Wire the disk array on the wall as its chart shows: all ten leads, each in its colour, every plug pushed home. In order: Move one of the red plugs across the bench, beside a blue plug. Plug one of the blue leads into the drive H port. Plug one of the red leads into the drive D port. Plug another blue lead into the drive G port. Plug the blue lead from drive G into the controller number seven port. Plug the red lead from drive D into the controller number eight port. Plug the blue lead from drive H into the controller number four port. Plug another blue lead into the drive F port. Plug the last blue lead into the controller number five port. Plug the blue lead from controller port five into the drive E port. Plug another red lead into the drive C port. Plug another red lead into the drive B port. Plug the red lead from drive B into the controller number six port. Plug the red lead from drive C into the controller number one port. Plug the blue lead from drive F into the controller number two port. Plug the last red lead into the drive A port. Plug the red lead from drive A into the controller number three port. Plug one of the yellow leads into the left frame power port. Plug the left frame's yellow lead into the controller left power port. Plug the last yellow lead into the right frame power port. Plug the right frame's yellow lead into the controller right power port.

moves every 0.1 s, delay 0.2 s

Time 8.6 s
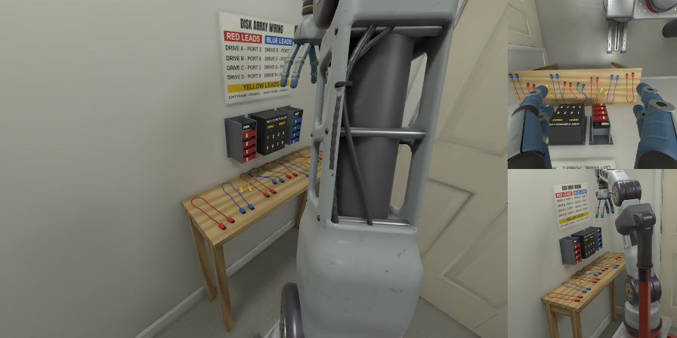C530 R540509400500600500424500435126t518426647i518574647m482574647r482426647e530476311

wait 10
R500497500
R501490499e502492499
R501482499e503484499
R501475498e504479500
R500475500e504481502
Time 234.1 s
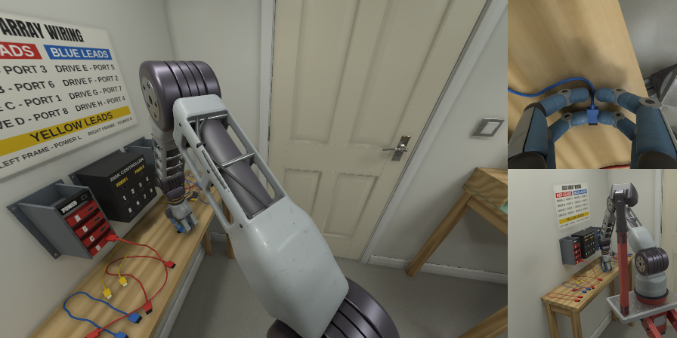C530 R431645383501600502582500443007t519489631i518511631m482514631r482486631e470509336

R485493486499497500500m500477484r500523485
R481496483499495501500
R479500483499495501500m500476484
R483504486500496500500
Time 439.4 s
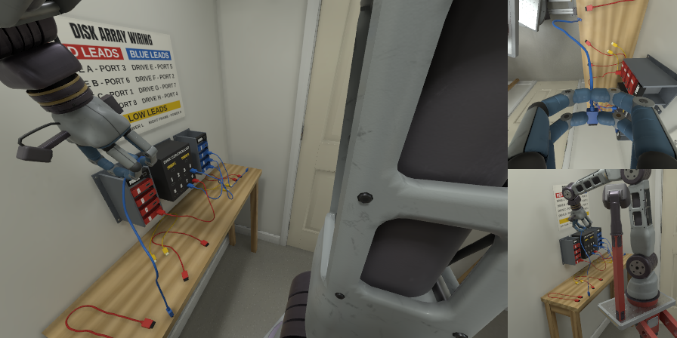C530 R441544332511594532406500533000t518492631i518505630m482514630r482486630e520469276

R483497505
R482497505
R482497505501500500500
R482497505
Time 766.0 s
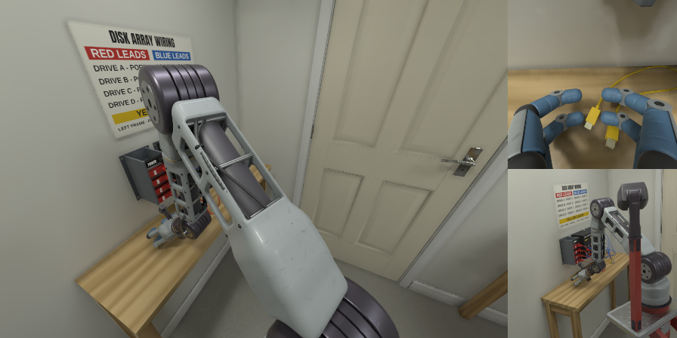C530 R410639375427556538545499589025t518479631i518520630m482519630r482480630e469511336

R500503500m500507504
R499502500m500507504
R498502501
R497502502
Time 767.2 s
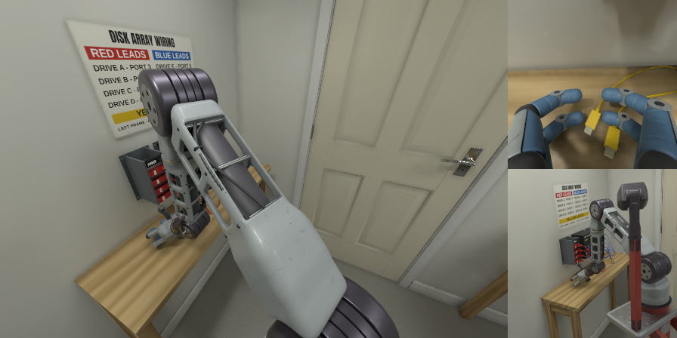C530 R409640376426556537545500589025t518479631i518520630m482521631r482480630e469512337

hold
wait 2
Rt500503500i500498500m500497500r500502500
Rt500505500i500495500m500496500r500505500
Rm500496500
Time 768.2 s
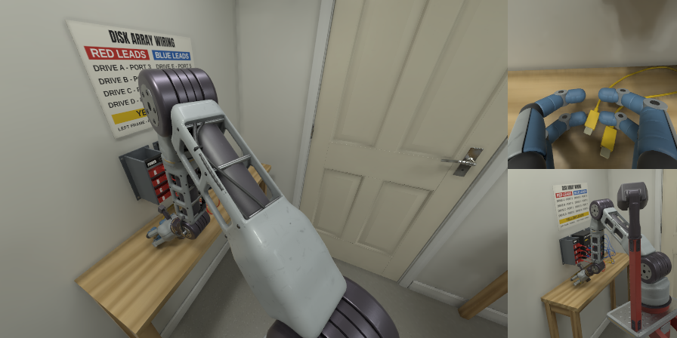C530 R409640376426556537545500589013t518485631i518515630m482516630r482485631e469512337

Rt500502498i500496498m500494497r500505497
Rt500508494i500487492m500485491r500515491
Rt500513491i500479486m500476485r500524485
Rt500514491i500479484m500473481r500526482
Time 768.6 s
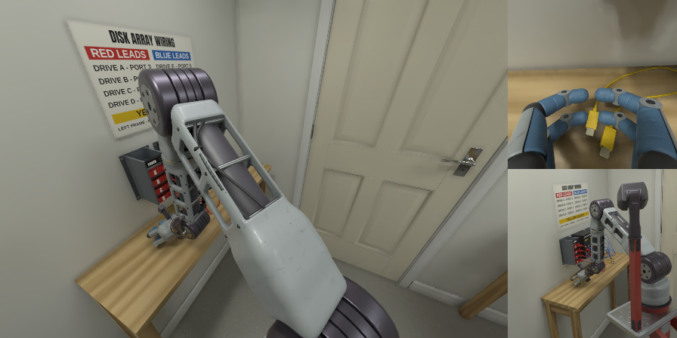C530 R409640376426556537545500589005t518489629i518510629m482514630r482487630e469512337

Rt500510494i500483489m500474483r500525484
R500499498t500509496i500485491m500476485r500523486
R502495495t500496504i500507504m500497500r500501501
R504492489499499497500m500496500
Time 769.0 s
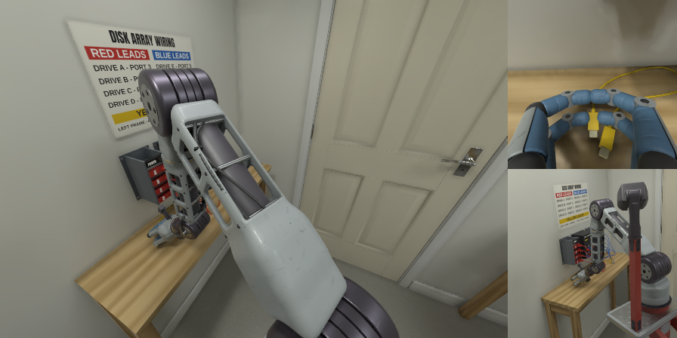C530 R409640376426556537545500589000t518493627i518504627m482514631r482488630e469512337

R508489480497498493500r500501501
R509490472494496488500m500494499
R509495469491495482500m500494498r500503499
R507500472490496478500m500494497r500504498
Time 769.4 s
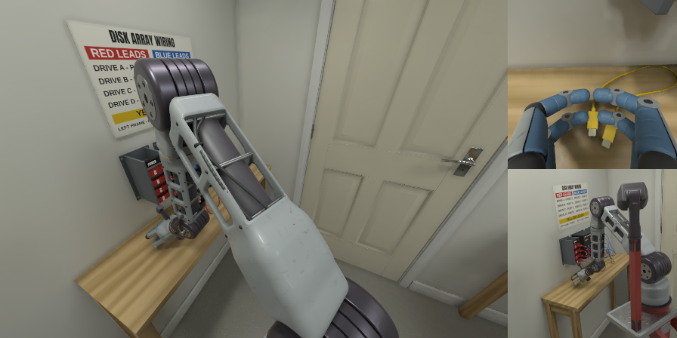C530 R411637369429562534543499590005t518489630i518510630m482514632r482486632e471504330

R505503478490498476500m500494496
R503505485491501478500m500493496r500505497
R502504492493502484500r500506497
R501503495495502489500m500493496r500507497
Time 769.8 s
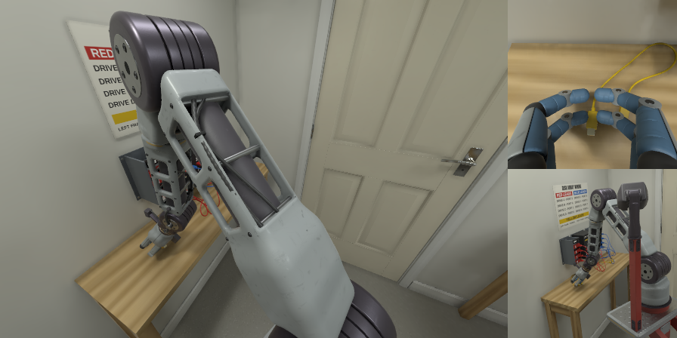C530 R414638358450584521539500592006t518489631i518511630m482513632r482486632e472497321

R500503497497501492500r500507496
R500503497497501494500m500492496r500508496
R500502498498501496500m500492495
R500501499498500496500r500508496
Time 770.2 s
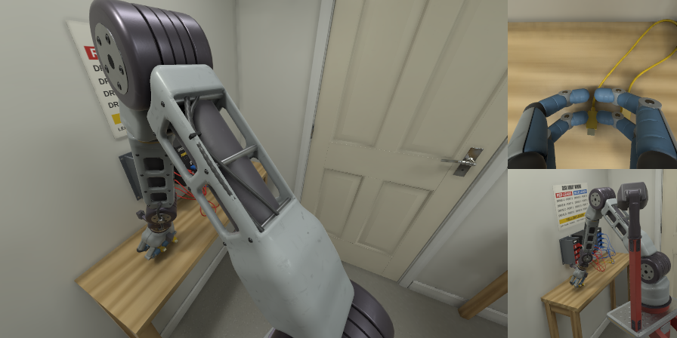C530 R415639356464592517541500591006t518489631i518511630m482513632r482486632e470497319

R500501499498500496500r500509496
R500502499498501496500m500491495
R500502497498501496500r500510496
R500502497497501494500
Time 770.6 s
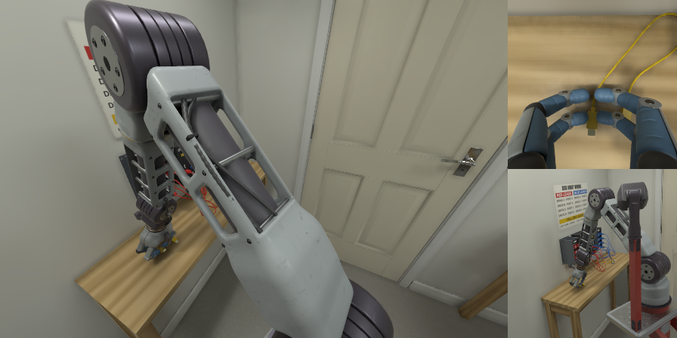C530 R415640356468594515542500591006t518489631i518511630m482513631r482487631e470497318

R500503498496502493500m500490494r500510495
R501504499496504491500
R502506499496508491500m500489494r500511495
R501508500495512491500r500511495
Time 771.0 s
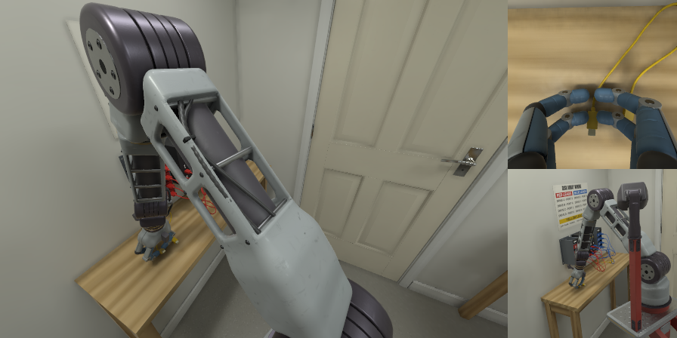C530 R415641355476596511544501590006t518489631i518511630m482513631r482487631e468499318

R501508502496512492500m500489493
R500505502497509494500m500488493
Rr500512494
hold
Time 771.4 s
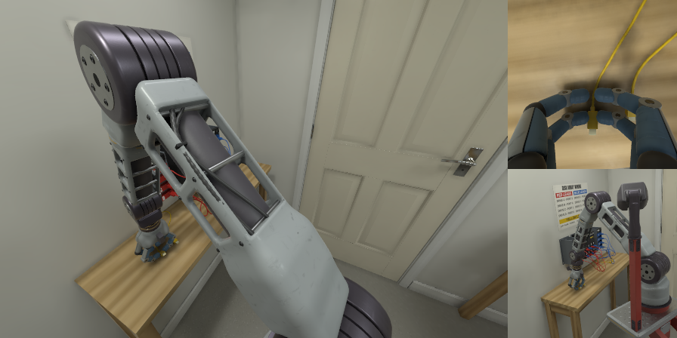C530 R416644355490599508557500582006t518489631i518511630m482513631r482487631e464502319

R500500500500501500500
Rm500488493r500513494
Rm500487493
Rr500513493
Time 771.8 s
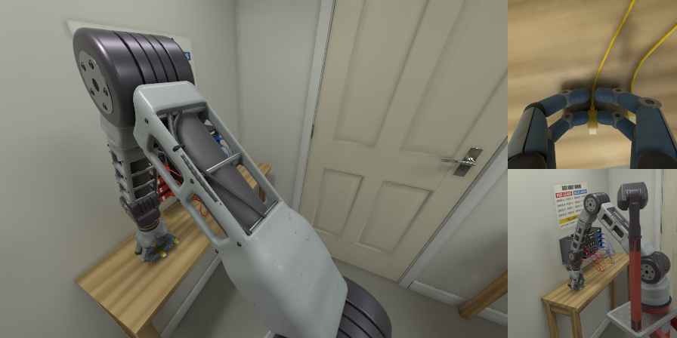C530 R416644355491599507559500581006t518489631i518511630m482513631r482487631e464502319

hold
Rr500514493
Rm500486493
hold
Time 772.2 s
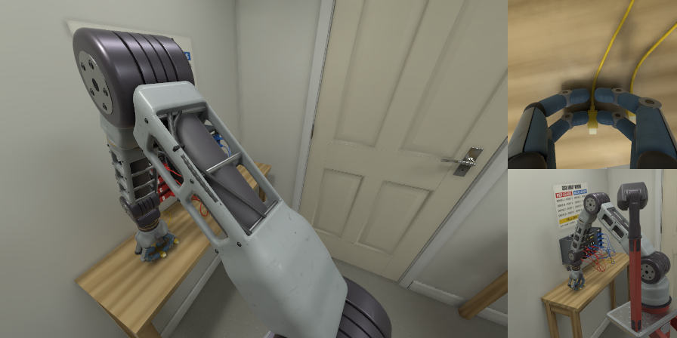C530 R416644355491599507559500581006t518489631i518511630m482513631r482487631e464502319

Rt500498500i500502500m500488493r500512493
Rt500494500i500506500m500492493r500508493
Rt500494500i500507500m500494493r500506493
Rm500495494r500505494
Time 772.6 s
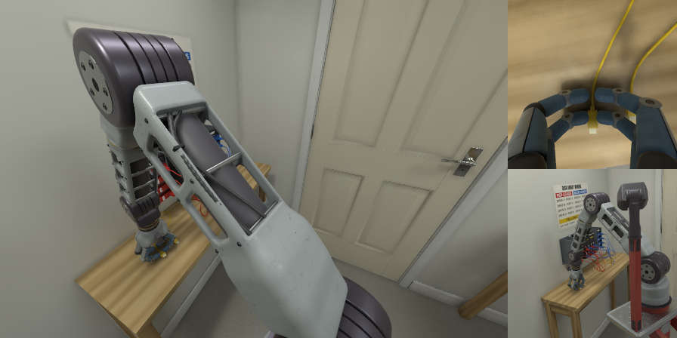C530 R416644355491599507559500581010t518487631i518513630m482513630r482487631e464502319

R500500500499500499500m500496496r500504496
R500500501496500496500m500496497r500504497
R499501501494500492500m500497498r500503498
R498503501492500489500m500498499r500502499
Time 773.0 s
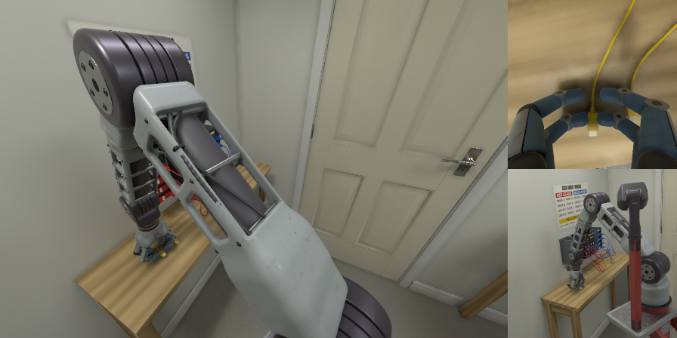C530 R416644355493600505559500581019t518483631i518518630m482514627r482487627e463503320

R498504501492500489500r500501500
R499504501494500492500m500499500r500501501
R499504500497500495500m500500501r500500501
Rm500501501r500500501
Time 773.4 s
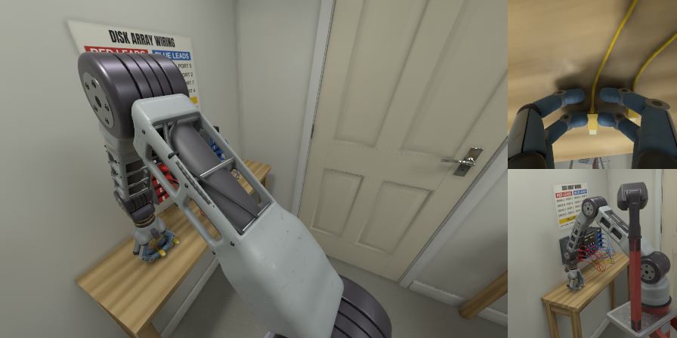C530 R416645355507600495559500581020t518482631i518518630m482514628r482486628e460509323

R500502500m500501501r500499501
Rt500499501m500502502r500499501
Rt501499501i500500501r500498501
Rm500502501r500498501
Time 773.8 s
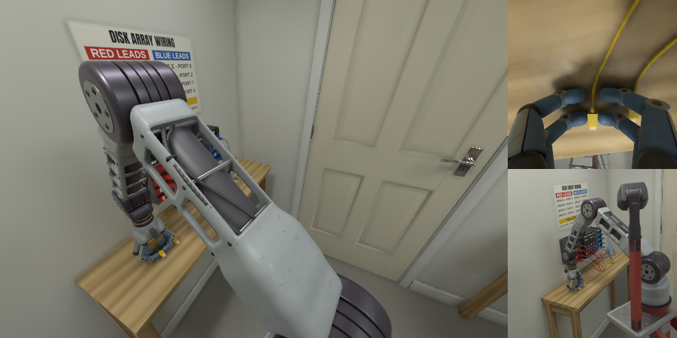C530 R416645355508599494559500581019t518483630i518518630m482515629r482485630e459510323

Rt501498501
hold
Rm500501500r500499500
Rt499501501i500499501m500498500r500502500
R500501500t499505501i500496501m500495500r500505500
hold
Rt500504500i500495500m500495500r500505500
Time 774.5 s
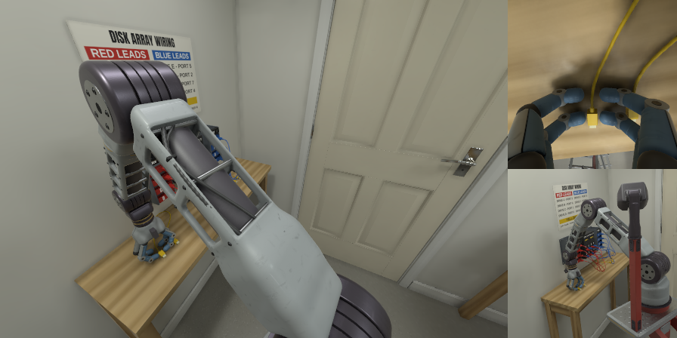C530 R416645355508599494559500581016t518484630i518516630m482515630r482485631e459510323

Rt500503500i500495500m500501500r500500499
Rt500503500i500495500r500499499
Rt500503500i500495500
Rt500503501i500496501
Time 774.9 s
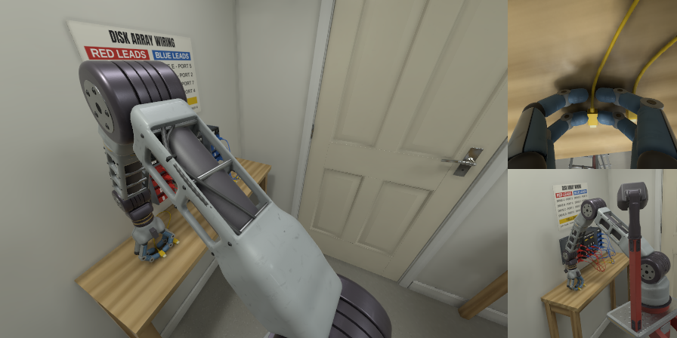C530 R416645355508599494559500581006t518489630i518511630m482515631r482486631e459510323

Rt500503500i500496500
Rt500503500i500495500
Rt500504500i500495500m500499500
Ri500497500
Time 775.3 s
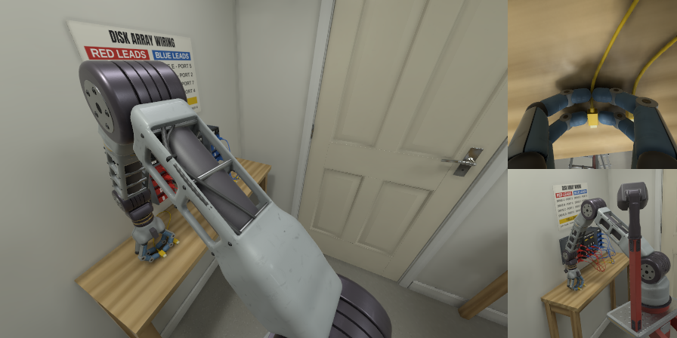C530 R416645355508599494559500581000t518491631i518508631m482515631r482485630e459510323

Rt500506496i500490494m500489495r500510496
Rt500512490i500480485m500480487r500520488
Rt500517486i500473477m500474481r500526481
hold
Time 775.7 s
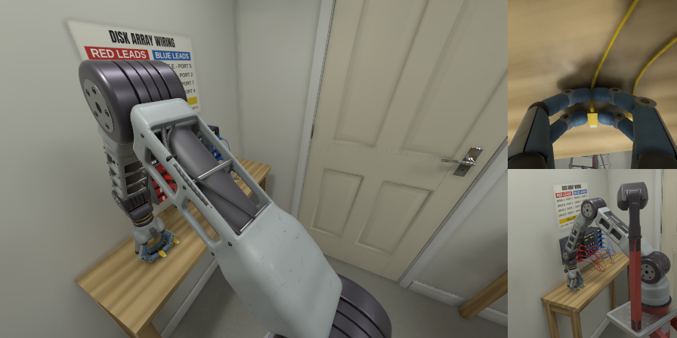C530 R416645355508599494559500581000t518493631i518507631m482513630r482487630e459510323

R500500500i500474479r500526482
R500497500
R500493500
R500487500
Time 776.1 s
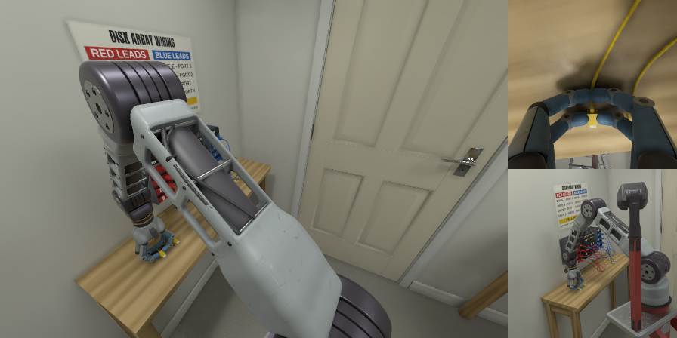C530 R416645355509599494559500581000t518493630i518505630m482513630r482487629e459509323

R500483500
R500484500
R500488500
hold
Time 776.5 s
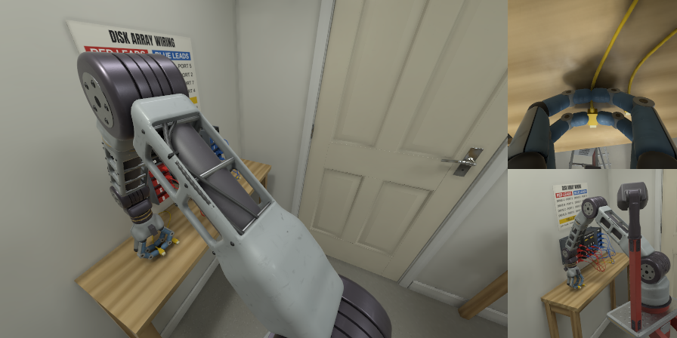C530 R416640355508599494559500581000t518493630i518505630m482513630r482487630e461506321

R500498500
hold
hold
R500495500500499500500
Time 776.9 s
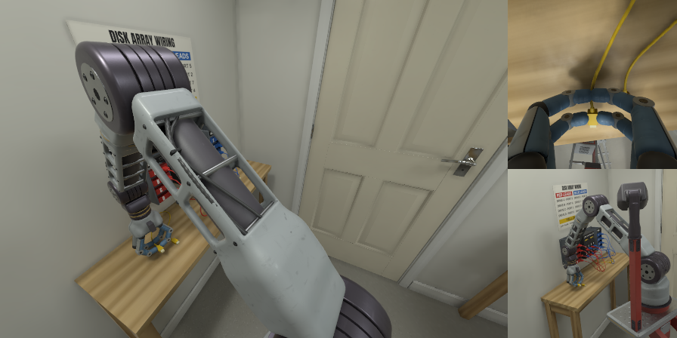C530 R416638355509599494559500581000t518493630i518505630m482513630r482487630e462505321

R501489499499497500500
R502479497499494499500
R502470496499492499500
R502457495500489499500
R504449495499486498500
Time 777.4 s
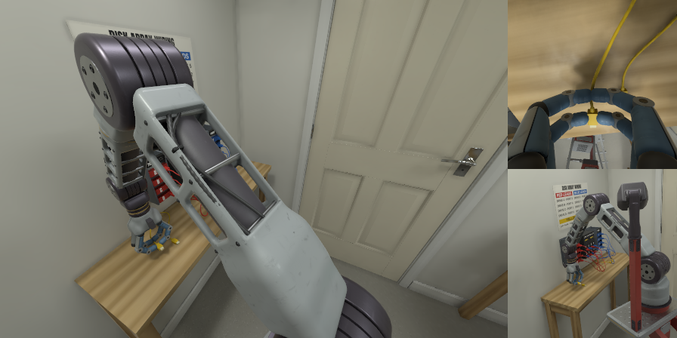C530 R417632354510599494554500584000t518493630i518505630m482513630r482487630e465501318

R505444494499483497500
R505444495499481497500
R505443496499480496500
R506444498499478495500
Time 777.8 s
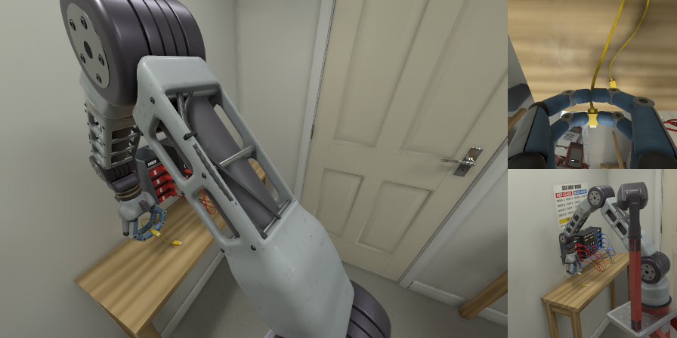C530 R418610352513599495535500594000t518493630i518505630m482513630r482487630e473491310

R507445498499477495500
R507444498499476495500
R507444499500476494500
R508445499500476494500
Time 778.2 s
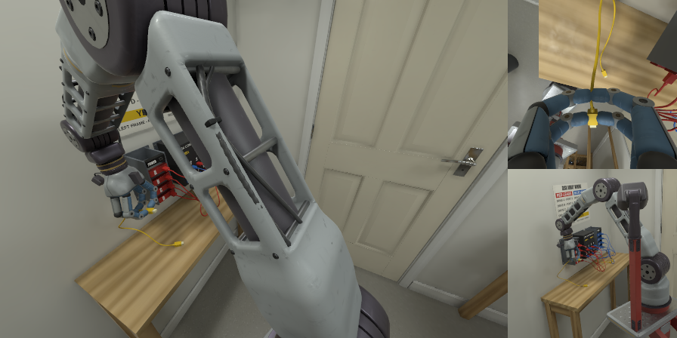C530 R421587351520598499504500600000t518493630i518505630m482513630r482487630e481484303

R509445499501475495500
R509445500501473496500
R509445502502472496500
R510446503502471496500
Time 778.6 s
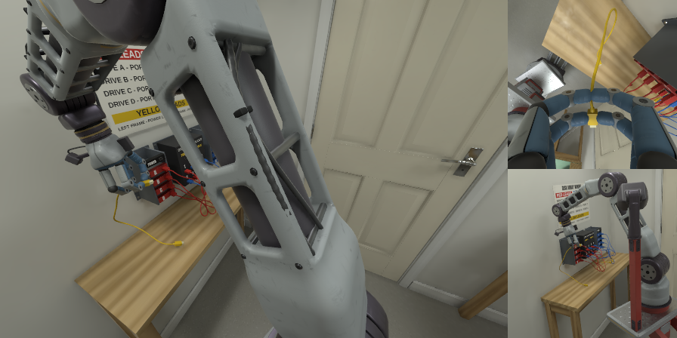C530 R425564351525597508468500595000t518493630i518505630m482513630r482487630e488479297

R510447503502470497500
R510450504502471497500
R509457504502475498500
R507465504502480498500
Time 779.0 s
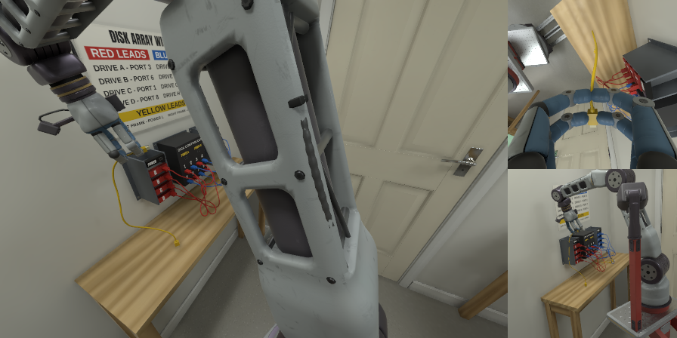C530 R429542352523595521432500573000t518493630i518505630m482513630r482487630e497475291

R505476503501486499500
R503486502501491499500
R502493501
hold
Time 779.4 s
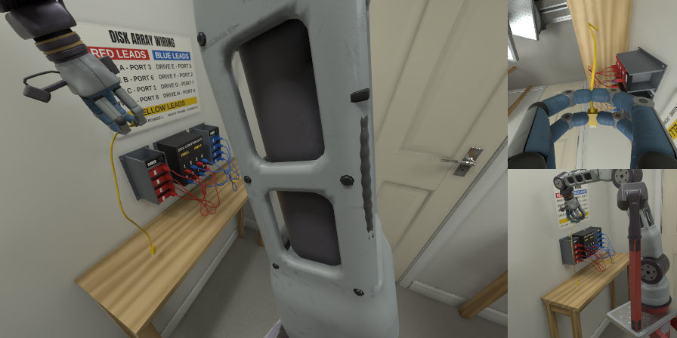C530 R431529354518594528415500553000t518493630i518505630m482513630r482487630e502473288

hold
hold
hold
hold
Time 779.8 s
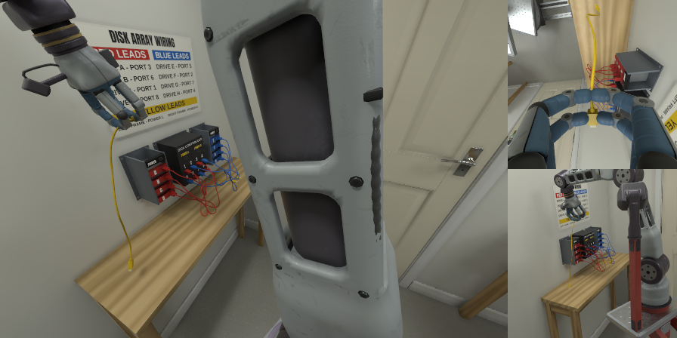C530 R432527354518594529414500552000t518493630i518505630m482513630r482487630e502473288

hold
hold
hold
hold
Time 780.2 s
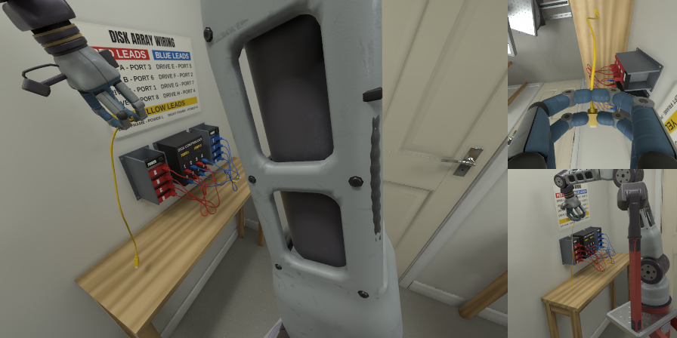C530 R432527354518594529414500552000t518493630i518505630m482513630r482487630e502473288

hold
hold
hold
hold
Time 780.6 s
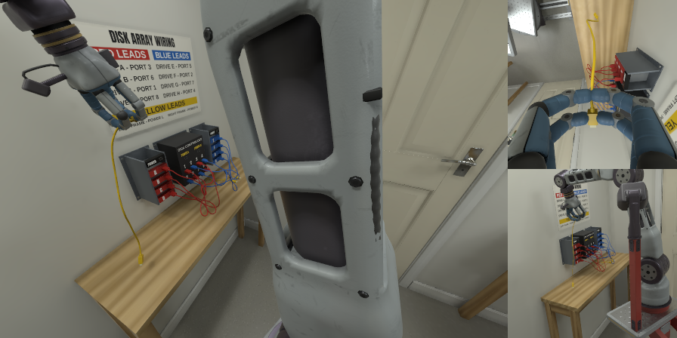C530 R432527354518594529414500552000t518493630i518505630m482513630r482487630e502473288

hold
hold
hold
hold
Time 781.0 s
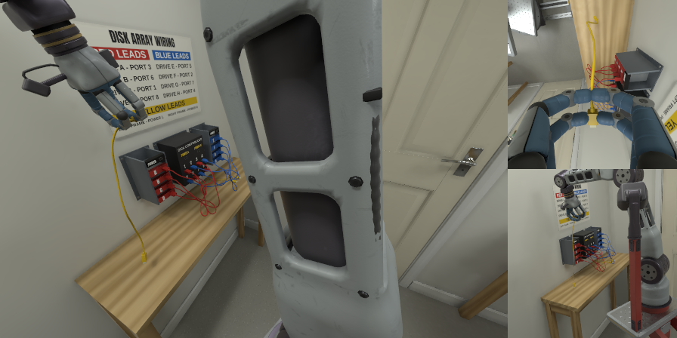C530 R432527354518594529414500552000t518493630i518505630m482513630r482487630e502473288

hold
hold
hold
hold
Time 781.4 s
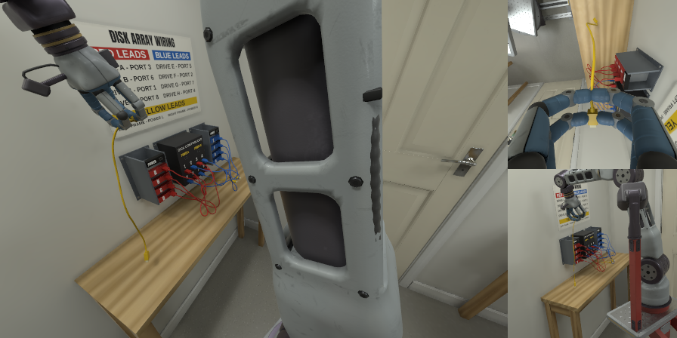C530 R432527354518594529414500552000t518493630i518505630m482513630r482487630e502473288

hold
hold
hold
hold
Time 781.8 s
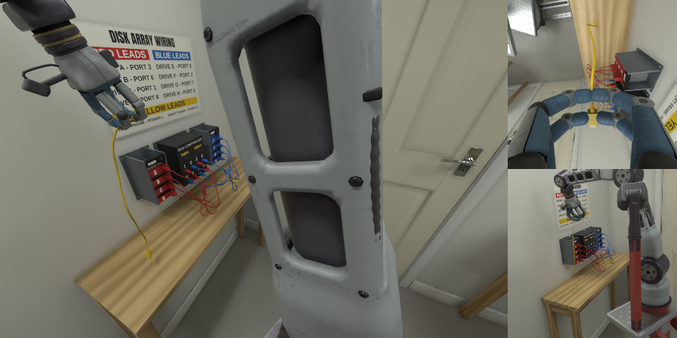C530 R432527354518594529414500552000t518493630i518505630m482513630r482487630e502473288

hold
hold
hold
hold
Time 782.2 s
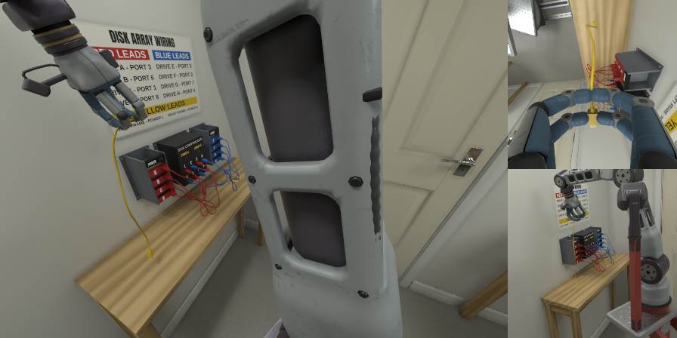C530 R432527354518594529414500552000t518493630i518505630m482513630r482487630e502473288

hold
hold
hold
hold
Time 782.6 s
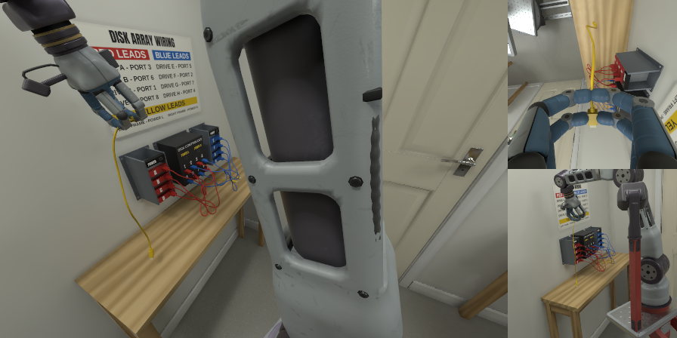C530 R432527354518594529414500552000t518493630i518505630m482513630r482487630e502473288

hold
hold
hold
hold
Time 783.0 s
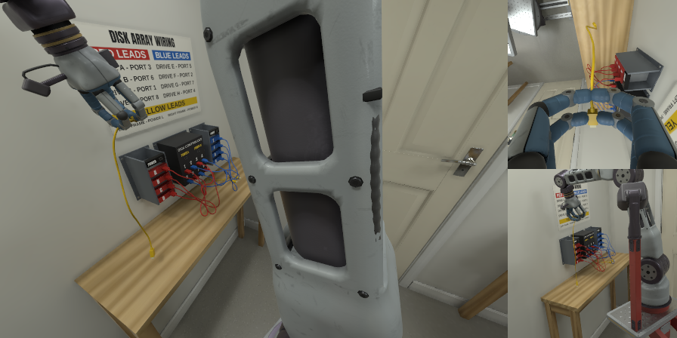C530 R432527354518594529414500552000t518493630i518505630m482513630r482487630e502473288

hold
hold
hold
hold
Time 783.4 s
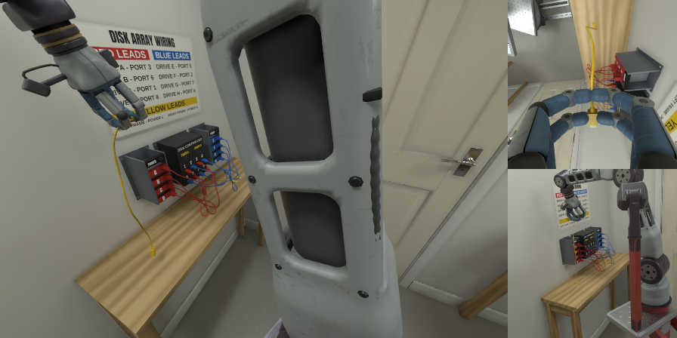C530 R432527354518594529414500552000t518493630i518505630m482513630r482487630e502473288

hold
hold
R502500499
R506502497
R511503495
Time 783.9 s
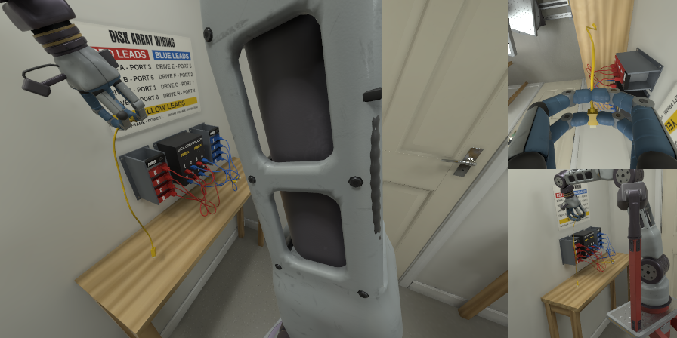C530 R432527354518594529414500552000t518493630i518505630m482513630r482487630e502473288

R515505493499499500500
R517508493
R516511494
R512513496
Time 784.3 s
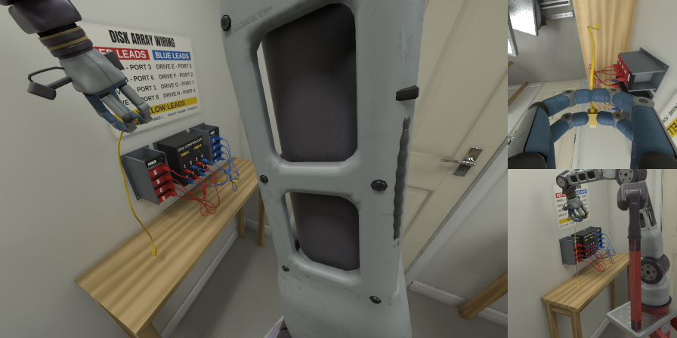C530 R437529352518594529414500551000t518493630i518505630m482513630r482487630e508471285

R508515498500499500500
R503516501500498500500
R499516505500497500500
R496517509499495500500
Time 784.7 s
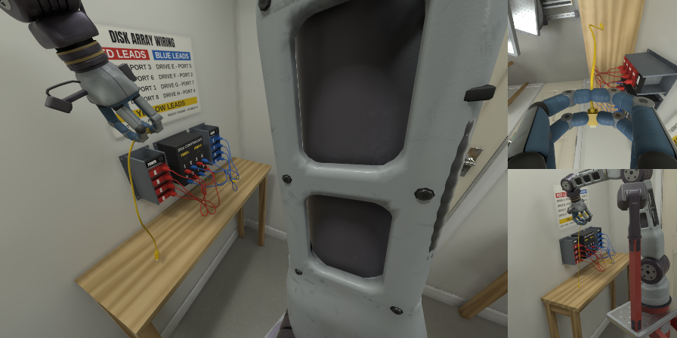C530 R441535351517594529414500550000t518493630i518505630m482513630r482487630e511471283

R494518513499492501500
R495520518498486501500
R497521523497480501500
R503523527496472502500
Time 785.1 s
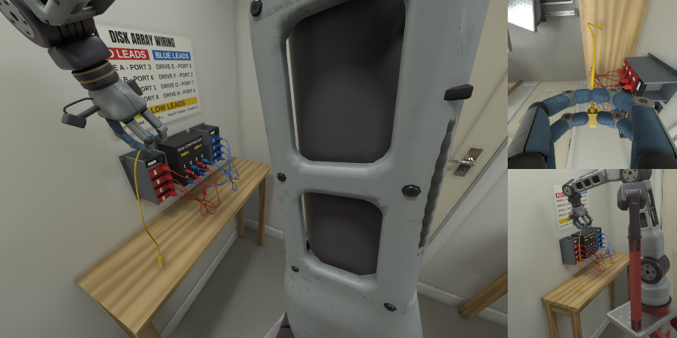C530 R439542355514594530409500542000t518493630i518505630m482513630r482487630e509471285

R508524528495466502500
R513525527495462501500m500474481
R514525526494459500500
R513523525494457498500
